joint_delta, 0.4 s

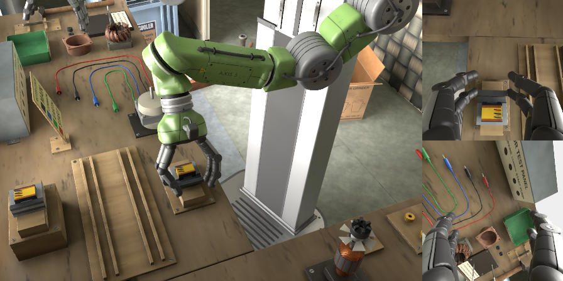R joints 42 -28 85 68 122 151 119, 390 -454 174, 19 -8 -98, 73 -65 20, 126, tips 18 -74 147, 18 74 147, -18 74 147, -18 -74 147. L joints -25 -36 72 72 97 137 -56, 424 172 69, 17 46 -87, 94 -35 0, 52, tips 18 34 146, 18 -34 147, -18 -35 147, -18 35 146. Torso joints 747. Base. Camera 756 615 695, -48 -56 -68, -76 65 0

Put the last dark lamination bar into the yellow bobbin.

L477500500495491513513499t500500500i500500500m500507498r500494500
